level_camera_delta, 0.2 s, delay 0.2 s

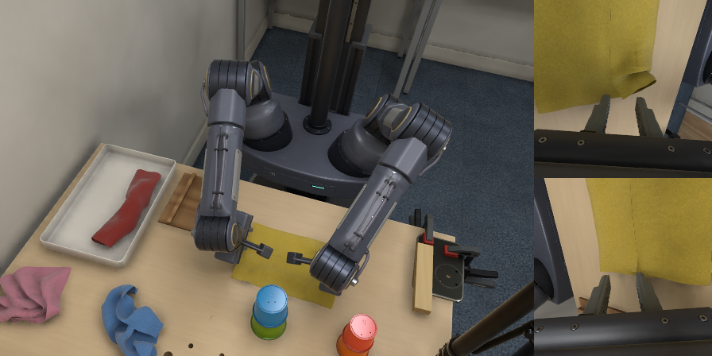R 2 946 608, 25 83 50, -26 55 -79, 34. L 221 945 541, 25 83 50, 25 -56 79, 34. Base. Camera 988, 4 76 64, 100 -6 0

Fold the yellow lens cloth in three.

R496478479472498513500 L491478481472499513500 B500500500
